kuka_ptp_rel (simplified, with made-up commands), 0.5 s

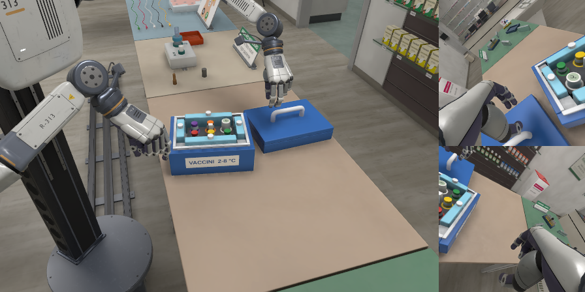R joints 47 29 -65 126 27 -92 57, 447 -29 204, -1 0 -100, 95 32 -1, 34, tips 15 13 124, 15 81 126, 7 44 74, -10 40 66, -22 39 59. L joints 83 66 -106 77 126 -42 -56, 578 402 158, -1 0 -100, -68 74 0, 32, tips 15 -23 124, 24 -70 125, 6 -71 125, -10 -41 66, -22 -39 59. Torso joints 858. Base. Camera 892 -479 728, -38 67 -64, 87 49 -1

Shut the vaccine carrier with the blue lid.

R: PTP_REL {A1 0.04, A2 0.07, A3 0.06, A4 0.26, A5 0.06, A6 -0.17, A7 0.08}
L: PTP_REL {A1 -9.13, A2 -7.19, A3 7.44, A4 -22.71, A5 8.97, A6 -5.99, A7 -13.92}
L: GRIP(32.5)
SET_torso({t1 -0.8})
